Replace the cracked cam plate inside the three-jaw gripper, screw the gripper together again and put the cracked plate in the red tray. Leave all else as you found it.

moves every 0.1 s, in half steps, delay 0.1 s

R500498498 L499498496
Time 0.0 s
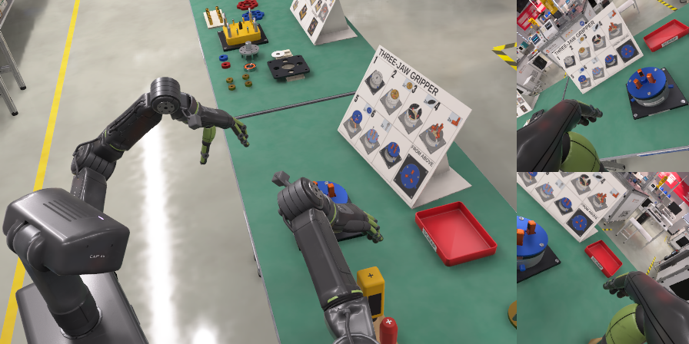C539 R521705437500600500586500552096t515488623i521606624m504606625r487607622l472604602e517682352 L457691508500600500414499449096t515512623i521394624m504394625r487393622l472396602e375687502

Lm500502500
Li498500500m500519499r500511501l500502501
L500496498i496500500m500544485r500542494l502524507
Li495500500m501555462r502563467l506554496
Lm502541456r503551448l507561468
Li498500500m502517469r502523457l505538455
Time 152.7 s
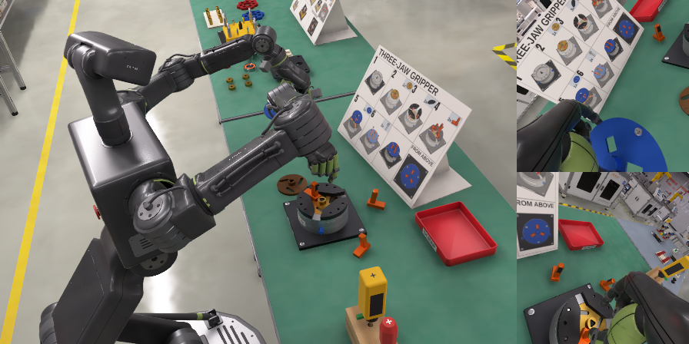C539 R520717507496600500575503434020t515523624i515572626m507543571r490541562l479539556e506643452 L502713586483599502403483515048t515496625i515410626m506455563r490457556l478458551e415683599

R578534500508470511500r500500503 Lt502480499
R576534503510470510500m499500502r500500502
R576532503510468510500l500500502
R576532503510468510500m500500501r500499501
R576534503508470511500r500499501
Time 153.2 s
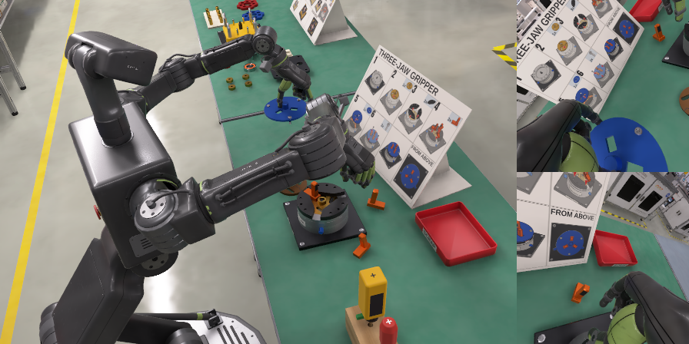C539 R540726509485599505590516459020t515522624i515571626m506543574r490541565l478539558e511652444 L502713587483599502403483515048t516496625i515410626m506455563r490457556l478458551e415683599

R572532503508472509500l501500501
R543520501507482505500
R514506499
hold
hold
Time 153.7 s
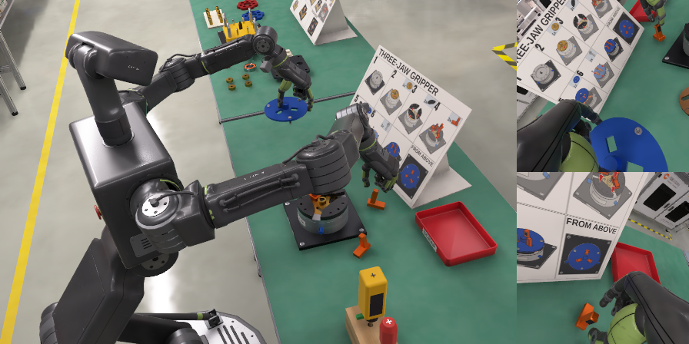C539 R550731510479598507593522472020t515522624i515571626m507544574r490540566l479539559e513657442 L502713586483599503403483515048t516496625i515410626m506455563r490457556l478458551e415683599

hold
hold
R498514498t500504501i500495500
R496528501502498500500
R496532499t500501500i500497500 Lt500480500
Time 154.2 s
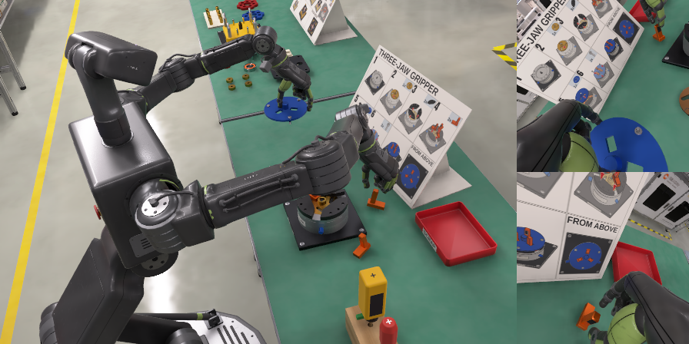C539 R550734510480598507594521472016t515525625i515568626m507544574r490540566l479539559e513659443 L502713587483599502403483515048t516496625i515410626m506455563r490457556l478458551e415683599

R498524498t501507498i501493498m500500499r500500499l500500499
R497512496t500501500i500499500m499500500r500500501l500500501
R497502496500500498500r500500501
Rm500500501l500500501
R500498498
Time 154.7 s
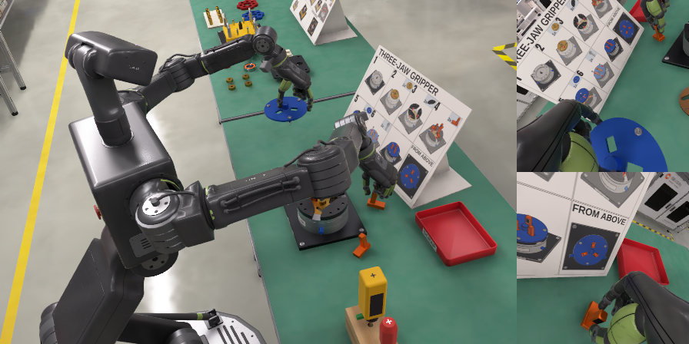C539 R550737510481598507594521472013t515527625i516566626m506543574r490540567l479539560e513661443 L502713586483599502403483515048t515496625i515410626m506455563r490457556l478458551e415683599

Rt500506500i500495500r500500499
Rt500507500
Rt500507500i500494500
Rt500506500i500494500
Rt500501500i501494500
Rt500503499i500498499
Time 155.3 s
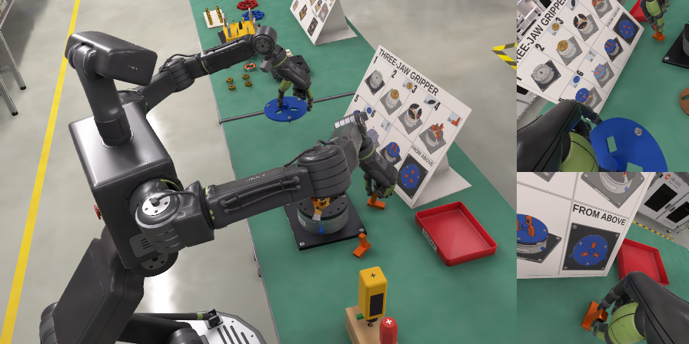C539 R550737510480598507594521472003t515533625i515560626m506543574r490540566l479539560e513661443 L502713587483599502403483515048t515496625i515410626m506455563r490457556l478458551e415683599

Rt500508498i501494498m500500499l500500499
Rt501513496i501491496m500500497r500500497l501500497
R498494498t501514496i502488496
R498478498m500500497r500500497l501501497
R498458498m500500497r500500497l501500497
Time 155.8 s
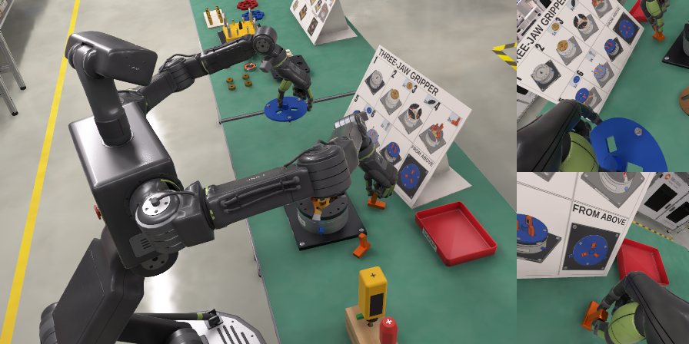C539 R550737510480598507594521472001t515535625i516559626m506544572r490540563l479539557e513660443 L502713586483599502403483515048t515496625i515410626m506455563r490457556l478458551e415683599

R491432496500498502500m500500497r500500497
R480414494501494504500m500500497r500500497l500500498
R461422490500482508500e494456473
R444444485501472514500m500500497r500501497l500500498e497466464
R433456481501466516500e497474458
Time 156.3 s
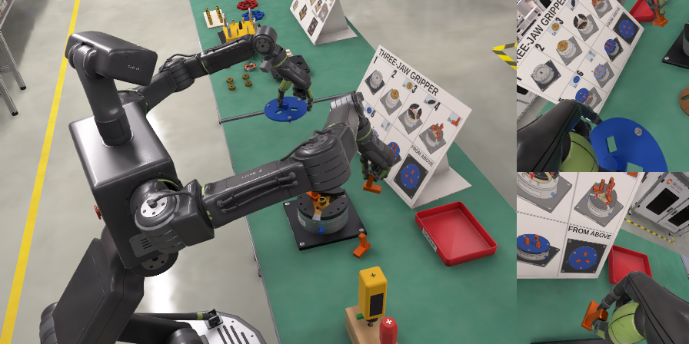C539 R544719509476597505595525481001t515535625i516559626m507544568r491540559l479539554e512650436 L502713586483599502403483515048t515496625i515410626m506455563r490457556l478458551e415683599

R431458482501466516500t502512496m500500497l500501498
R429458482501466516500
R429462482499466516500m500500497r499501499
R435478483499468515500
R446498487501474514500m500501498r499501499l500501499
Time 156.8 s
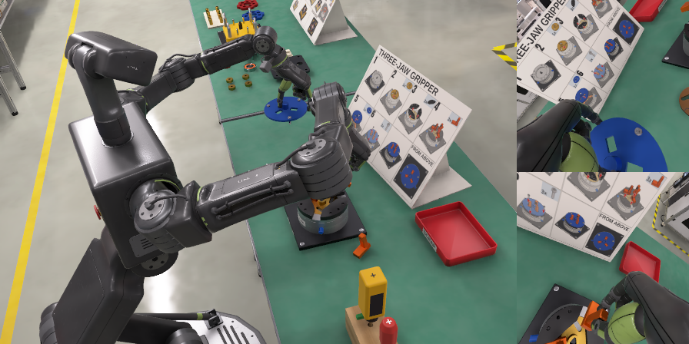C539 R525709504462593496592538511001t515535625i516559626m507544564r490541557l479540552e511645426 L502713586483599502403483515048t515496625i515410626m506455563r490457556l478458551e415683599

R468526492500484510500
R487542497501494504500
R497532496r500502499
hold
hold
